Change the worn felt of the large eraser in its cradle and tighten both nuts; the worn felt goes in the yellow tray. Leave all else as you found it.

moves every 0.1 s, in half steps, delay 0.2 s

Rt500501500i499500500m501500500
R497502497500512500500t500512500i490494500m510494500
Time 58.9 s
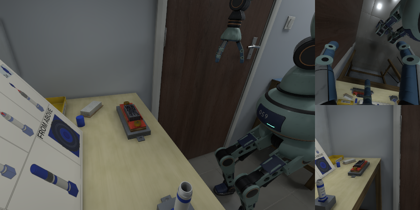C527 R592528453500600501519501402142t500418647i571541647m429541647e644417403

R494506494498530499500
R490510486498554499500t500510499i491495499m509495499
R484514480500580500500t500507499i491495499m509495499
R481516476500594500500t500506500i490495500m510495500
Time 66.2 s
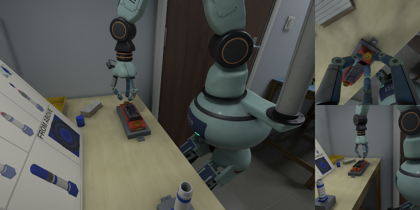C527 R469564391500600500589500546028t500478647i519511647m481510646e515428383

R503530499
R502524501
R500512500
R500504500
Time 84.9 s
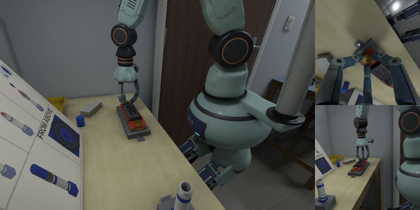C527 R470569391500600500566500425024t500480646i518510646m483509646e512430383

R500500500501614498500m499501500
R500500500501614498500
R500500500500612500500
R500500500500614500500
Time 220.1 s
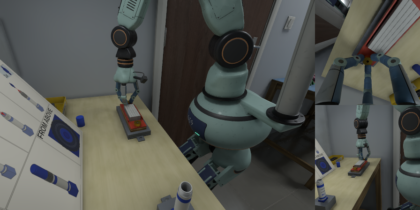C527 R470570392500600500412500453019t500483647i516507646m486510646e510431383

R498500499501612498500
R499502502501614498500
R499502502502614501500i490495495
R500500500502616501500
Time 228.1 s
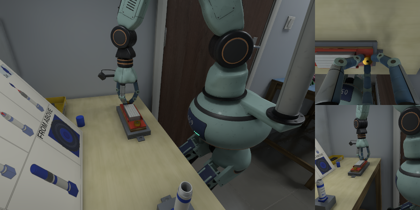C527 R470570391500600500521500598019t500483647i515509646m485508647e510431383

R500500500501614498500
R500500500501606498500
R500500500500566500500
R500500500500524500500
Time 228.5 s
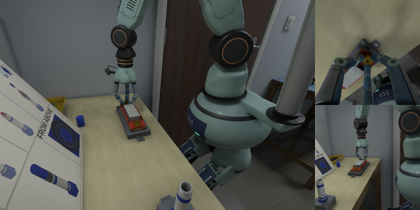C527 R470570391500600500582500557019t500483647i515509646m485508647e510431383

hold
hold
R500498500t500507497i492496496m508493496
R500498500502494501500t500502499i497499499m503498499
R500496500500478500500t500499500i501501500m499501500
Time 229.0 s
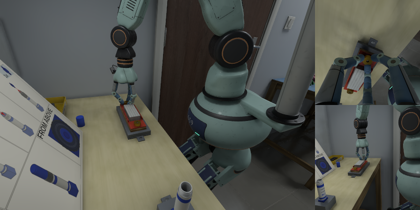C527 R470570391500600500595500531019t500483646i515509646m485509647e510431383

R500494500500458500500t500497500i503502500m498502500
R500492500500428500500
R500492500500402500500
R500496500499392502500t500499500m499500500
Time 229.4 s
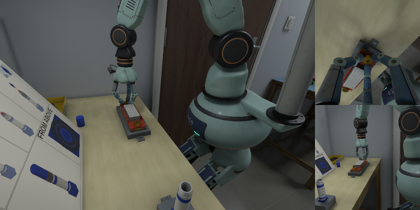C527 R470569391500600500591500542023t500481647i517510647m483510647e511430383

R500500500499390502500
R500500500500390500500
R500500500500388500500
R500500500500390500500m500500499
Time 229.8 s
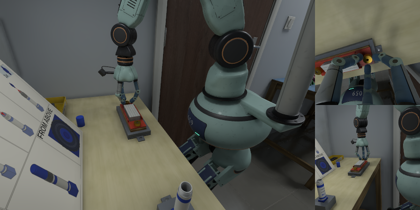C527 R470568391500600500530500595026t500479647i519511647m482511647e512430383

R500500500500390500500
R500500500498388499500
R500500500498388499500
R500500500500388500500
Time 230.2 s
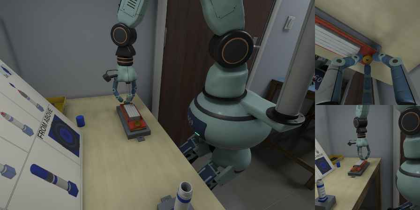C527 R470568391500600501449499586026t500479647i519511647m482510646e512430383

R500500500499390502500
R500500500499388502500
R499500502500388500500
R500500500500388500500
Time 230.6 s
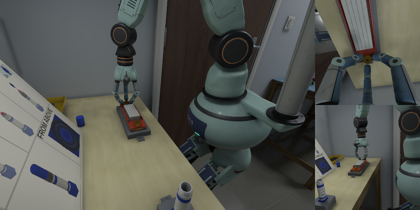C527 R470568391500600500402500519027t500479647i519511647m482511646e512430383

R500500500500390500500
R500500500500388500500
R500500500500388500500
R500500500500388500500
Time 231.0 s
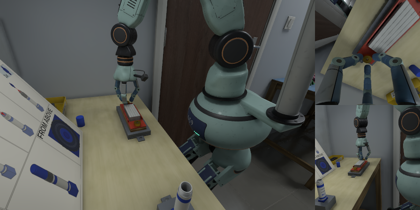C527 R470568391500600500420500439027t500479647i519511647m482511646e512430383

R500500500500388500500
R500500500499388502500
R500502500499388502500
R500506500500390500500
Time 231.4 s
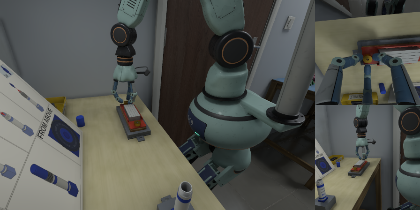C527 R470568391500600500492500400027t500479647i519511647m482511646e512430383

R500510500500398500500
R500508500500436500500
hold
hold
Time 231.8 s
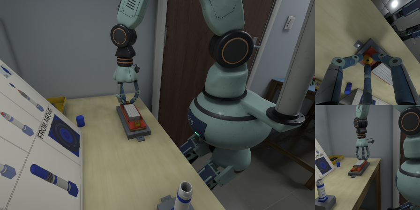C527 R470569391500600500560500420027t500479647i519511647m482511646e511431383

hold
Rt500505500i496497500m504498500
R500500500500506500500
R500500500500514500500t500505500i496497500m504498500
R500500500500530500500t500502499i498499499m502499499
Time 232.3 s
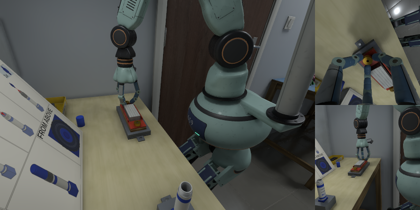C527 R470570391500600500574500433026t500479647i519511647m482511646e510431383

R500502500500564500500t500505497i493497496m505496497
R500502500500594500500t500508496i489495494m509493495
R500500500500610500500t500509496i488494494m510493495
R500500500500612500500i489495495
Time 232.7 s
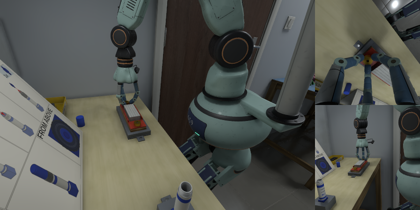C527 R470570391500600500554500416021t500482647i517509647m485510646e510431383

R500500500501612498500
R500500500501612498500m509494495
R500500500500614500500m509493495
R501500498500616500500i488499495m508492495
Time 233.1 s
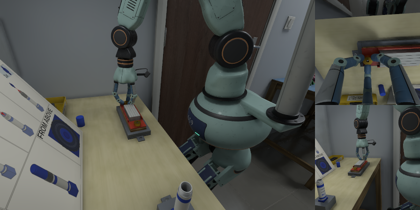C527 R470570392500600500474500404019t500483646i516508646m485509646e510431383

R501502498500614500500
R500502500503614499500
R500500500503612499500
R500500500500614500500
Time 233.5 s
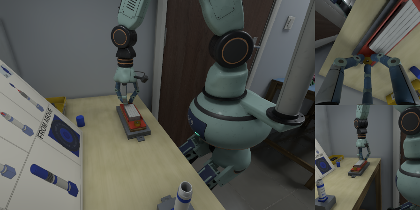C527 R470570391500600499410500457019t500483646i516509646m485509646e510431384

R500500500500614500500
R499500502500612500500
R498500499500614500500
R500500500500614500500
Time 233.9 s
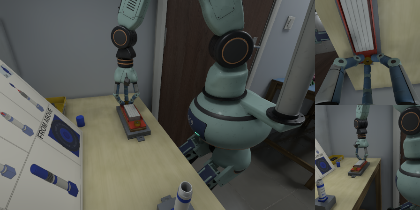C527 R470570391500600500408500539019t500483646i515510646m484509646e510431383

R499500502500614500500i490495496m510494495
R499500502501614498500
R500500500501612498500
R500500500500614500500
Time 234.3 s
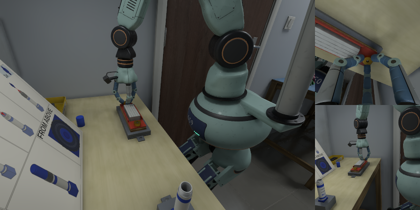C527 R470570391500600500469500595019t500483647i515509646m484508646e510431383

R500500500500612500500
R500500500501614498500
R500500500501614498500
R500500500502606501500
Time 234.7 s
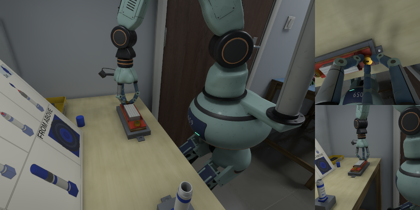C527 R470570391500600500542500591019t500483647i515509646m484509646e510431383

R502500501502566501500
hold
R500500500
R500500500500500500500
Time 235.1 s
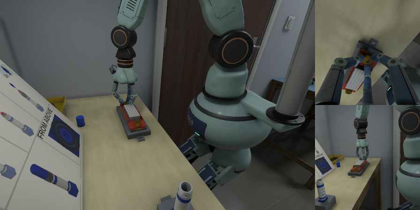C527 R470570391500600500595500532019t500483647i515509646m485509646e510431383

Rt500507497i492497496m507494496
R500500500500498500500t500502499i497499499m502498499
R500498500500494500500t500499500i501501500m499501500
R500496500500478500500t500497500i502501500m497502500
R500494500500458500500i502501500
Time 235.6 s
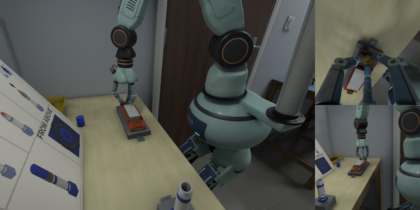C527 R470570391500600500595500532020t500482647i516509646m485509646e510431383

R500492500500430500500
R500492500500404500500t500499500m500499500
R500496500499390502500m500499500
R500498500499388502500
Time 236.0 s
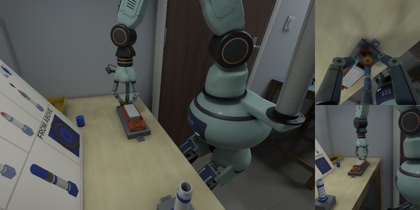C527 R470568391500600500580500560026t500480647i518510647m482511646e511430383

R500500500500390500500
R500500500500390500500
R500500500500390500500
R500500500500388500500
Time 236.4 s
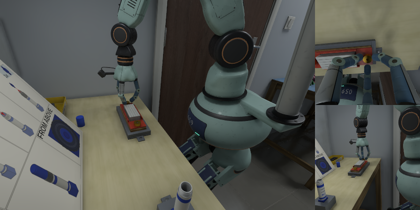C527 R470568391500600500509500600026t500479647i518510647m482510646e512430383

R500500500500388500500m499500501
R500500500498388499500
R500500500498390499500
R500500500500390500500
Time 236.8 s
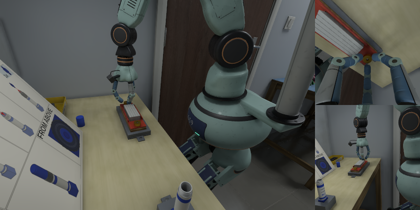C527 R470568391500600501432499573026t500479647i518510647m482510646e512430383

R500500500499388502500
R500500500499388502500
R500500500500388500500
R500500500500386500500
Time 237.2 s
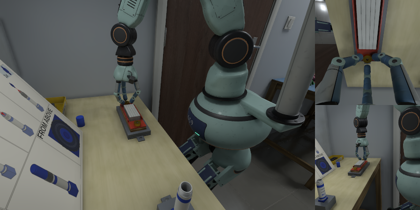C527 R470568391500600500400500498027t500479647i518510647m481510647e512430383

R500500500500388500500
R500500500500388500500
R500500500500390500500
R500500500500388500500
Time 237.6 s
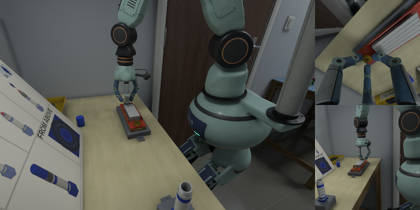C527 R470568391500600500428500431027t500479647i518510647m481510647e512430383

R500500500499386502500
R500502500499388502500
R500508500500390500500
R500512500500396500500
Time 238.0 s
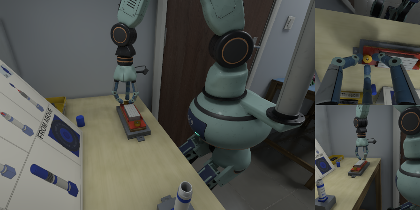C527 R470568391500600500514500401027t500479647i518510647m481510647e512430383

R500510500500434500500
hold
hold
Rm501501500
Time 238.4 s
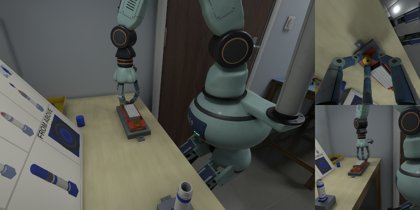C527 R470570391500600500574500432026t500479647i518510647m481510647e510431383

Rt500505500i495497500m506498500
hold
R500500500500504500500t500503500i498499500m503499500
R500500500500514500500t500503498i496498497m505498497
R500500500500530500500t500506497i491495495m509495495
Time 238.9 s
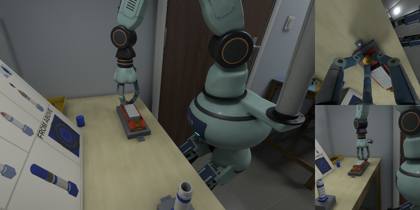C527 R470570391500600500574500433022t500481647i517509647m483509647e510431383

R500500500500564500500t500508495i489494493m511493493
R500500500500596500500t500508496i489495494m510493494
R500500500500608500500i489495495
R500498500500610500500
